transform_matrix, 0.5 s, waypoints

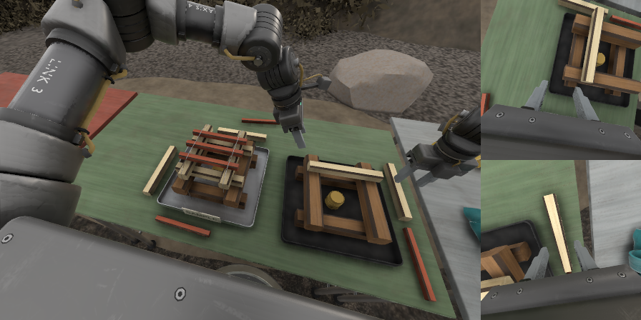R 505 -389 71, 0 0 -100, 1 -100 0, 50. L 530 -63 143, 1 -47 -88, -100 -3 1, 50. Base. Camera 123 17 522, 59 15 -79, 24 -97 0
right matrix: 1.000 0.010 0.002 0.505 0.010 -1.000 0.002 -0.389 0.002 -0.002 -1.000 0.071; gripper: 0.050
left matrix: 0.029 -1.000 0.010 0.530 -0.880 -0.030 -0.474 -0.063 0.474 0.005 -0.881 0.143; gripper: 0.050
base: 0.000 0.000 0.000

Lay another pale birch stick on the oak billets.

right matrix: 1.000 0.011 0.003 0.505 0.011 -1.000 0.002 -0.389 0.003 -0.001 -1.000 0.071
left matrix: 0.023 -1.000 0.006 0.615 -0.881 -0.023 -0.473 0.116 0.473 0.005 -0.881 0.093
